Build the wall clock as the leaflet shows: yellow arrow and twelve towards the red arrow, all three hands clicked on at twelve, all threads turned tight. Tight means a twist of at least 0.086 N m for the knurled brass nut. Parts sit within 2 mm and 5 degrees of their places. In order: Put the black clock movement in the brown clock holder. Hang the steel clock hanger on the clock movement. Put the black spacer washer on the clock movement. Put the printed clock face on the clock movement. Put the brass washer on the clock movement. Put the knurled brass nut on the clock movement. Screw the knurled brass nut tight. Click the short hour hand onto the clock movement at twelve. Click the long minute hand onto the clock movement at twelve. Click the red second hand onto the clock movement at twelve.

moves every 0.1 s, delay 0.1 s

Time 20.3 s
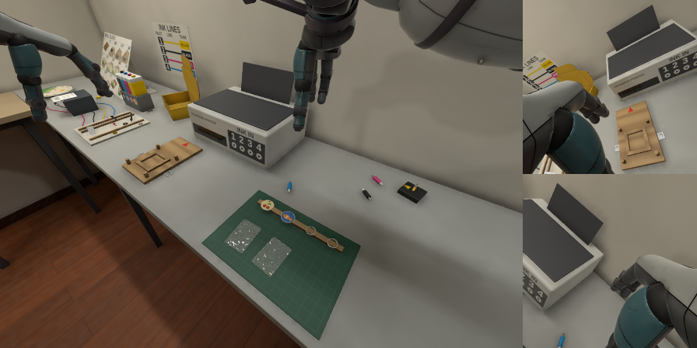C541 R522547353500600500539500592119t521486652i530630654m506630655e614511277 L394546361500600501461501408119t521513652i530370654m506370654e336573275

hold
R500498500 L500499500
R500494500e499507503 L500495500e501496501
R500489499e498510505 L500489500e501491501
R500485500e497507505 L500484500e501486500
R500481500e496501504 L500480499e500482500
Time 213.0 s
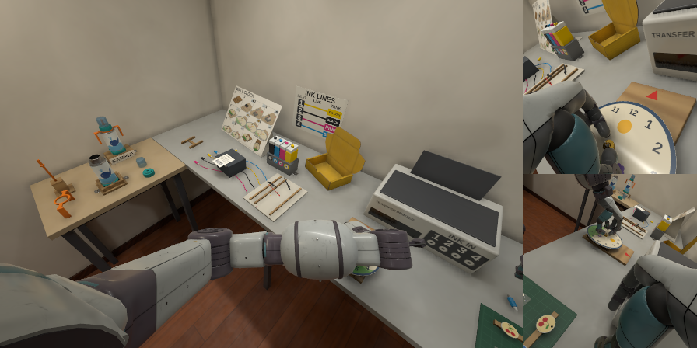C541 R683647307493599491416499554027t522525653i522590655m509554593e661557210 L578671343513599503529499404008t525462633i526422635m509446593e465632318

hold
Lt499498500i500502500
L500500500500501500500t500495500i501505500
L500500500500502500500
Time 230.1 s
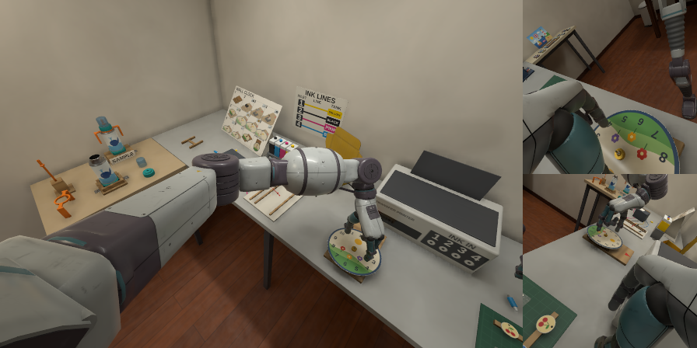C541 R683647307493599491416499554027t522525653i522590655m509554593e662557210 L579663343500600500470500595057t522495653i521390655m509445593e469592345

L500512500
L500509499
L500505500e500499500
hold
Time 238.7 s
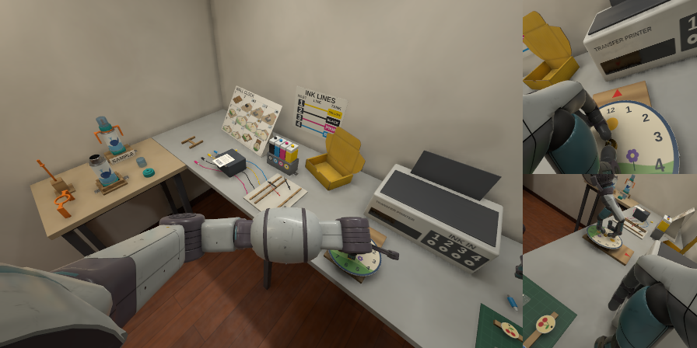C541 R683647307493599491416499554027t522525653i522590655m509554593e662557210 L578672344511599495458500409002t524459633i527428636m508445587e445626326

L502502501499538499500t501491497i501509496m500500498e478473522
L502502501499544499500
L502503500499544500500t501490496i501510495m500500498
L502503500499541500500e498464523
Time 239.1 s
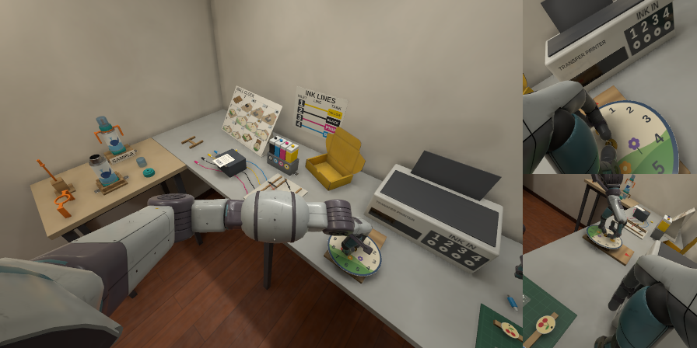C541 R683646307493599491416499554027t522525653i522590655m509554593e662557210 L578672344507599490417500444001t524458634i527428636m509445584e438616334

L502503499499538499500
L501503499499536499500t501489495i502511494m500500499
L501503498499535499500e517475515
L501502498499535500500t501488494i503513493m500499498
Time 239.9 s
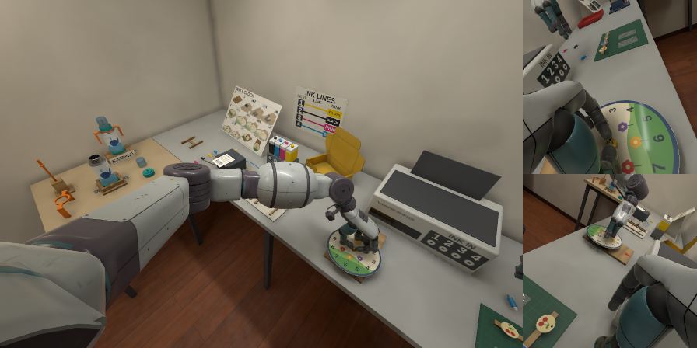C541 R683647307493599491416499554027t522525653i522590655m509554593e662557210 L579672344495599490413501550001t526458633i528427636m509444580e453599345

L500501497500543501500e549494496
L499501497500537501500
L499501497500528501500
L498501498500515501500t500486493i503515492m500500499
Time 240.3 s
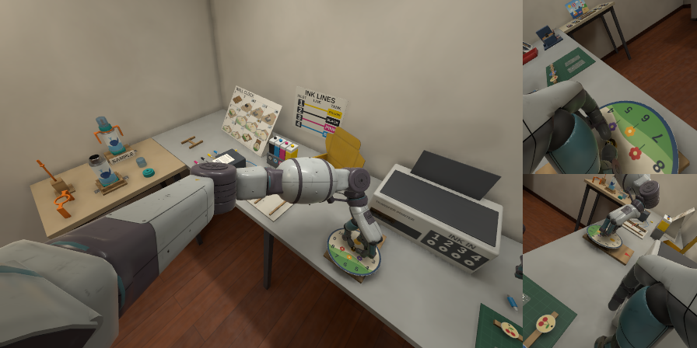C541 R683647307493599491416499554027t522525653i522590655m509554593e661557210 L579672344491599493445501584001t526458634i527427636m509444579e467597344

hold
hold
L498502498500512501500
L498502497500524501500e529492495
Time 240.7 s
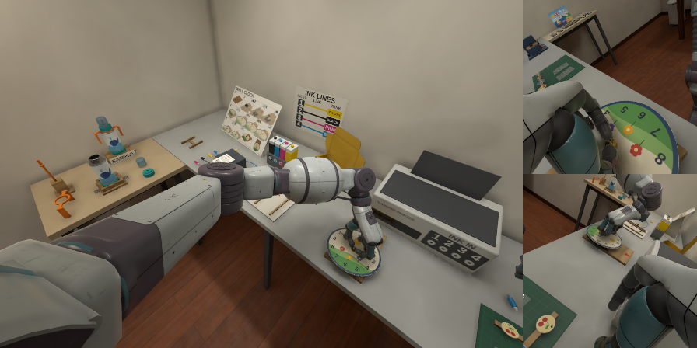C541 R683647307493599491416499554027t522525653i522590655m509554593e662557210 L580672343490599494453501588001t525458634i528427636m509444578e472596343

L499502497500529501500
L499502498500528501500
L498502498500518501500
L498502499501508501500
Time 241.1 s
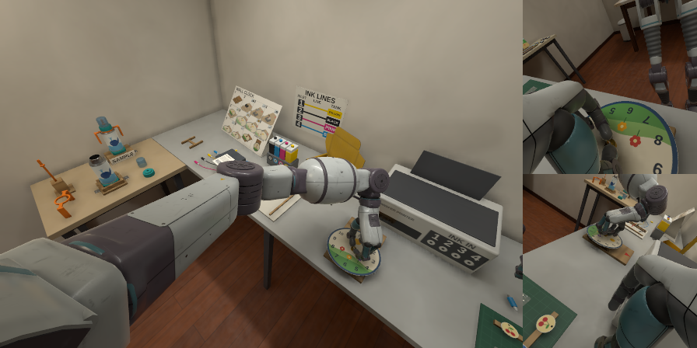C541 R683647307493599491416499554027t522525653i522590655m509554593e661557210 L579672343489599498490501600002t526458634i528428636m509444578e485593340

hold
hold
L498502499500512501500
L497502498500524500500
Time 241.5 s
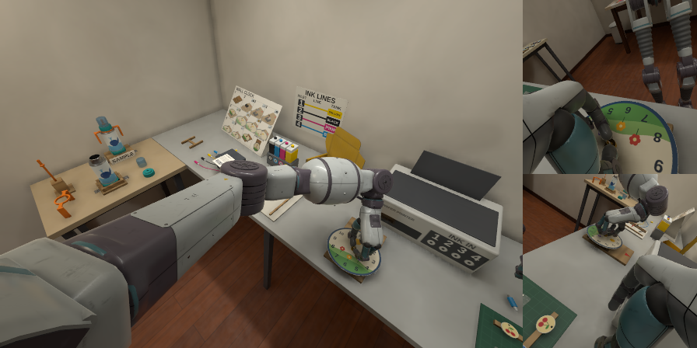C541 R683647307493599491416499554027t522525653i522590655m509554593e662557210 L580672343489599499493500600001t526458634i528428636m509445578e486593340

L497502498500530500500e527491492
L497502498500528501500
L498502499501518501500
hold
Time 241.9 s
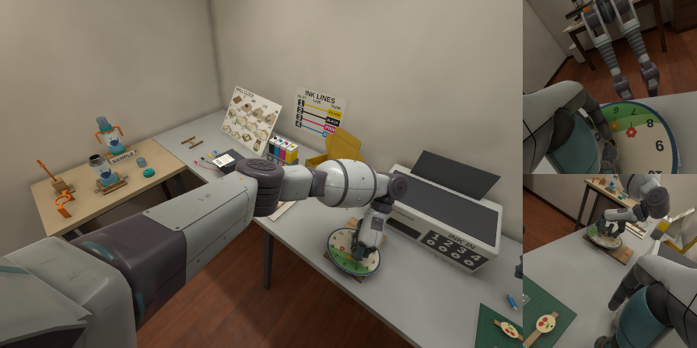C541 R683647307493599491416498554027t522525653i522590655m509554593e661557210 L579672343489599503530500595002t526458634i528428636m509445578e495590337

L498502500500502501500
hold
hold
L497502500501512500500
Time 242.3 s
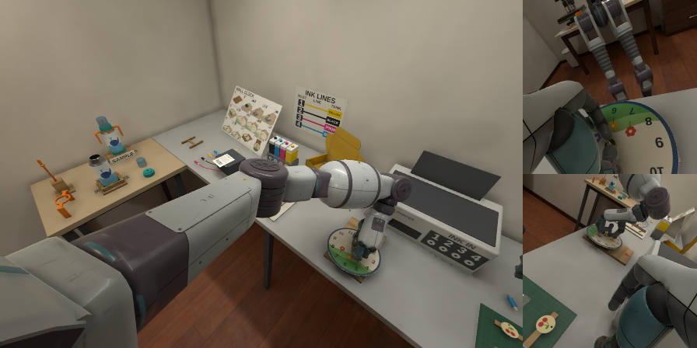C541 R683647307493599491416499554027t522525653i522590655m509554593e662557210 L579672343489599503533500594002t526458634i528428636m509445578e497589336

L496502499501524500500
L496502499500530500500t498485492i501514492e516491495
L497502500500528501500e514491496
L498502500500518501500
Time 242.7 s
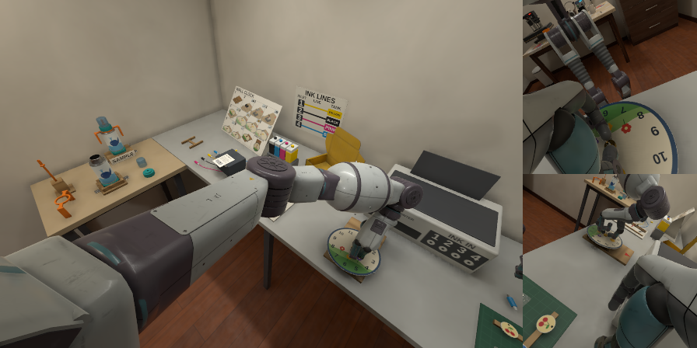C541 R683647307493599491416499554027t522525653i522590655m509554593e662557210 L579672343492599507560500580002t527459634i527428636m509445578e501587335

L498502501501508501500
L498502501
hold
L498502501500502500500
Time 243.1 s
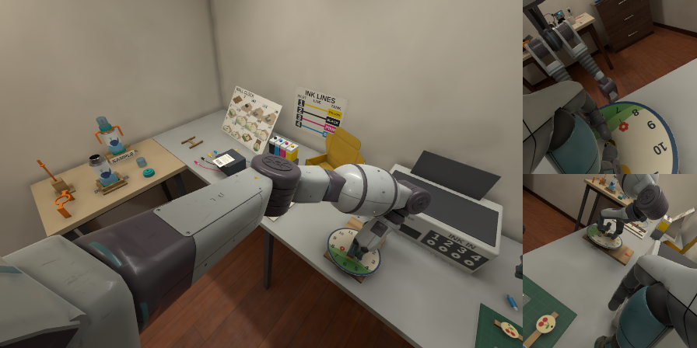C541 R683646307493599491416499554027t522525653i522590655m509554593e662557210 L579672342492599508569500573002t526459634i527428636m509445578e503586335

L498502501500510500500
L497502501500519500500
L497502500500524500500
L497502500501523500500
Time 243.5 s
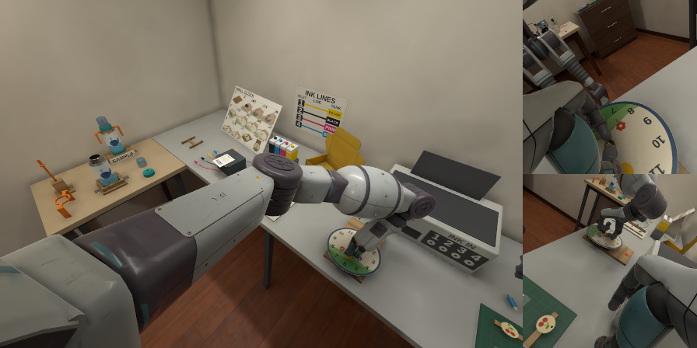C541 R683647307493599491416499554027t522525653i522590655m509554593e662557210 L578672342494599509583500556002t527459634i527428636m509445578e504584335

L498502500501515501500
hold
hold
L499502500500500500500t497488494i502511494
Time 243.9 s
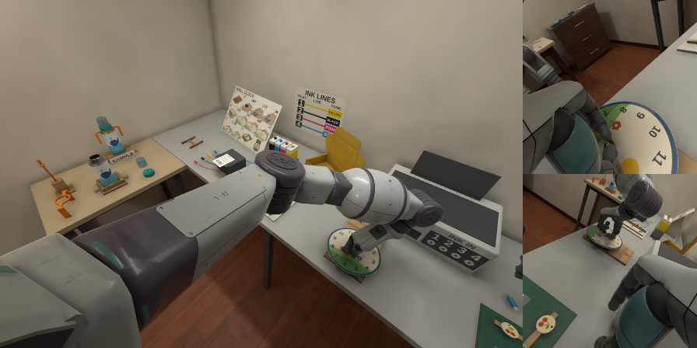C541 R683647307493599491416499554027t522525653i522590655m509554593e662557210 L578672342495599511589500545002t527459634i527428636m509445578e505583335

Lt499496498i501504498
Lt500501500i500499500
hold
Lt500501500i500498500
L499501500t500502500
Lt500504500i499497500
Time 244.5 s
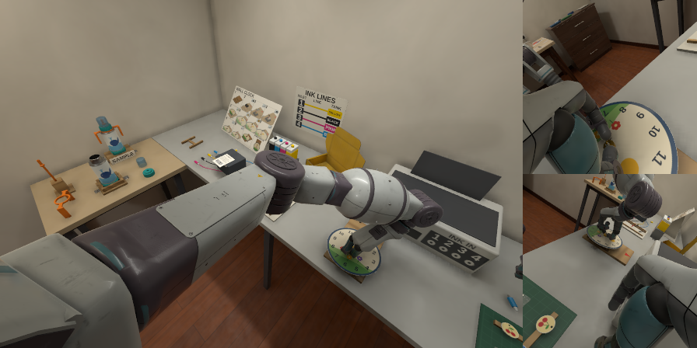C541 R683646307493599491416499554027t522525653i522590655m509554593e662557210 L578672342495599511589500545004t527460634i527427636m509445578e505584335

Lt500507500i499493500m500501504
L500500500t498506500m500500507
Lt498502500m500500507
Lt498498500m500500508
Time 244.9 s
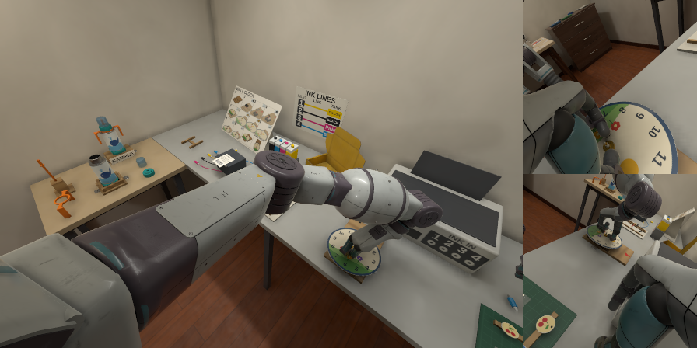C541 R683646307493599491416499554027t522525653i522590655m509554593e662557210 L578672342495599511589500545013t526466634i526421636m509445582e505584335

Lm500500507
Lm500500505
L500500500m500500503
Le501496501
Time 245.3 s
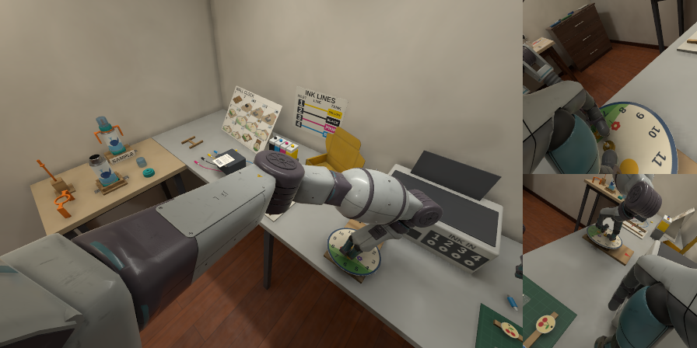C541 R683646307493599491416499554027t522525653i522590655m509554593e662557210 L578672342495599511589500545012t524464634i526419636m509445591e505584335

L500499500
L500498500
L500496500
L500493500
